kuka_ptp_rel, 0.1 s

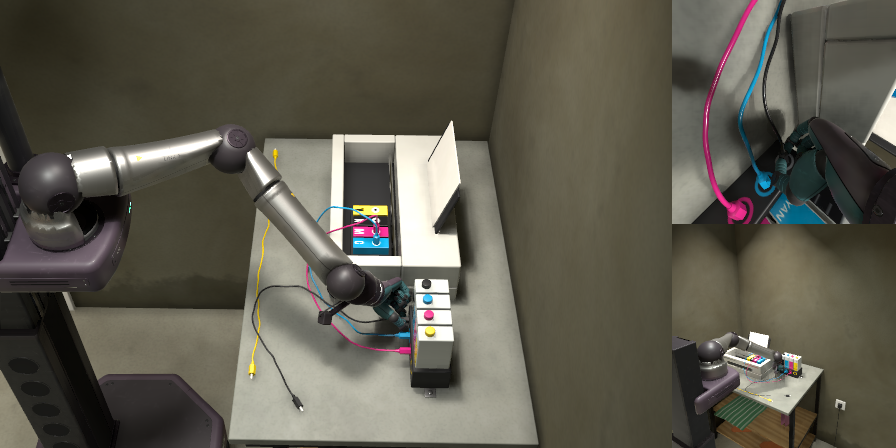R joints -29 101 -63 69 -41 -56 -2, 729 2 37, 71 -30 -63, 2 91 -41, 1, tips 21 36 106, 19 59 108, 7 45 63, -10 43 56, -22 42 51. Torso joints 843. Base. Camera 563 -1030 1448, 1 69 -73, 100 -1 0

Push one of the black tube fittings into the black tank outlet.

PTP_REL {A1 -0.04, A2 -0.03, A3 0.01, A4 0.07, A5 0.02, A6 -0.01, A7 -0.04}
GRIP(7.7)
SET_thumb({thumb_x 0.0, thumb_y -2.7, thumb_z 0.0})
SET_index({index_x -0.4, index_y 3.2, index_z 0.1})
